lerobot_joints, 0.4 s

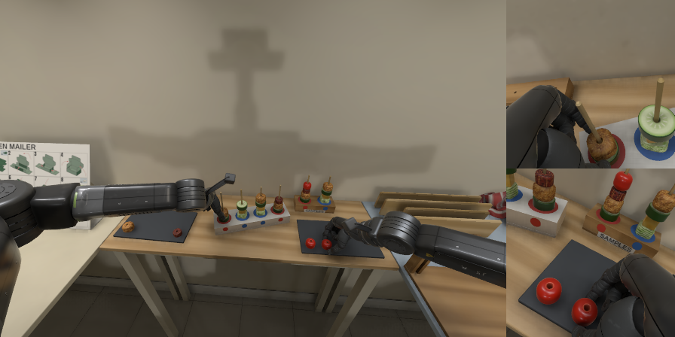R joints 86 53 -104 105 -117 35 -120, 502 -157 24, -7 34 -94, 98 20 0, 18, tips 15 23 125, 15 69 126, 6 44 74, -10 41 66, -21 39 59. L joints 92 50 -104 110 45 -65 111, 539 201 74, 18 -29 -94, -86 -52 0, 22, tips 15 -20 125, 15 -70 126, 7 -44 65, -10 -42 58, -22 -41 53. Torso joints 335. Base. Camera 89 14 549, 83 14 -54, 16 -99 0
{"right_j1.pos": 85.7, "right_j2.pos": 53.5, "right_j3.pos": -103.8, "right_j4.pos": 104.6, "right_j5.pos": -116.9, "right_j6.pos": 34.9, "right_j7.pos": -120.2, "right_grip.pos": 19, "right_thumb_x.pos": 15.1, "right_thumb_y.pos": 23.4, "right_thumb_z.pos": 124.8, "right_index_x.pos": 14.9, "right_index_y.pos": 68.9, "right_index_z.pos": 125.6, "right_middle_x.pos": 6.3, "right_middle_y.pos": 43.6, "right_middle_z.pos": 73.9, "right_ring_x.pos": -10.2, "right_ring_y.pos": 40.7, "right_ring_z.pos": 65.5, "right_little_x.pos": -21.1, "right_little_y.pos": 38.8, "right_little_z.pos": 59.4, "left_j1.pos": 92.4, "left_j2.pos": 50.1, "left_j3.pos": -103.6, "left_j4.pos": 109.7, "left_j5.pos": 44.9, "left_j6.pos": -65.4, "left_j7.pos": 111.5, "left_grip.pos": 23, "left_thumb_x.pos": 15.5, "left_thumb_y.pos": -20.1, "left_thumb_z.pos": 124.7, "left_index_x.pos": 14.6, "left_index_y.pos": -70.3, "left_index_z.pos": 125.8, "left_middle_x.pos": 6.7, "left_middle_y.pos": -44.3, "left_middle_z.pos": 64.5, "left_ring_x.pos": -9.8, "left_ring_y.pos": -41.6, "left_ring_z.pos": 58.0, "left_little_x.pos": -21.8, "left_little_y.pos": -40.9, "left_little_z.pos": 52.5, "t1.pos": 335.3, "forward.pos": 0.0, "left.pos": 0.0, "turn_left.pos": 0.0}

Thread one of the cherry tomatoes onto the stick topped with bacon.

{"right_j1.pos": 86.4, "right_j2.pos": 53.6, "right_j3.pos": -103.7, "right_j4.pos": 104.9, "right_j5.pos": -116.1, "right_j6.pos": 35.4, "right_j7.pos": -120.5, "right_grip.pos": 0, "right_thumb_x.pos": 15.1, "right_thumb_y.pos": 30.1, "right_thumb_z.pos": 123.0, "right_index_x.pos": 15.8, "right_index_y.pos": 60.8, "right_index_z.pos": 124.0, "right_middle_x.pos": 6.3, "right_middle_y.pos": 43.7, "right_middle_z.pos": 73.3, "right_ring_x.pos": -10.2, "right_ring_y.pos": 40.7, "right_ring_z.pos": 65.7, "right_little_x.pos": -20.7, "right_little_y.pos": 38.8, "right_little_z.pos": 59.4, "left_j1.pos": 94.5, "left_j2.pos": 65.2, "left_j3.pos": -106.1, "left_j4.pos": 116.6, "left_j5.pos": 45.1, "left_j6.pos": -60.2, "left_j7.pos": 104.9, "left_grip.pos": 33, "left_thumb_x.pos": 15.5, "left_thumb_y.pos": -15.1, "left_thumb_z.pos": 124.7, "left_index_x.pos": 15.6, "left_index_y.pos": -78.6, "left_index_z.pos": 125.8, "left_middle_x.pos": 5.7, "left_middle_y.pos": -43.6, "left_middle_z.pos": 73.3, "left_ring_x.pos": -9.8, "left_ring_y.pos": -38.5, "left_ring_z.pos": 63.6, "left_little_x.pos": -20.6, "left_little_y.pos": -37.7, "left_little_z.pos": 57.3, "t1.pos": 334.3, "forward.pos": 0.0, "left.pos": -0.1, "turn_left.pos": 0.0}
